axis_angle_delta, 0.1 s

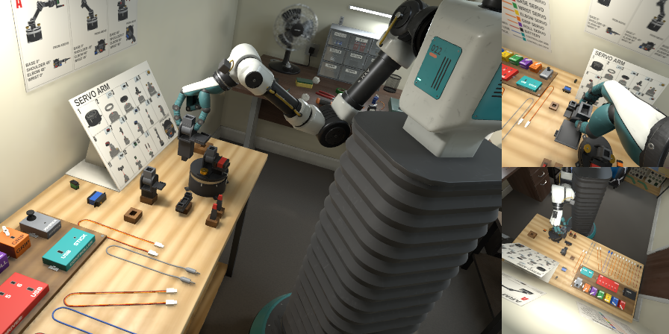R 529 -269 279, 20 28 -94, 83 -55 1, 32, tips 15 21 124, 25 68 126, 7 68 126, -10 43 56, -22 42 51. Base. Camera 687 617 758, -32 -77 -55, -95 27 17

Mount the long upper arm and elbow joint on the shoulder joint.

position: -4.5 -3.5 1.6; rotation: 0.12 0.73 -0.67 0.7; gripper: 1.7; thumb: 0.4 3.4 -1.2; index: -0.3 -1.8 -0.5; middle: -0.1 -1.7 -0.6; ring: 0.0 -0.1 0.0; little: 0.0 0.0 0.0
base: 0.0 0.0 0.0
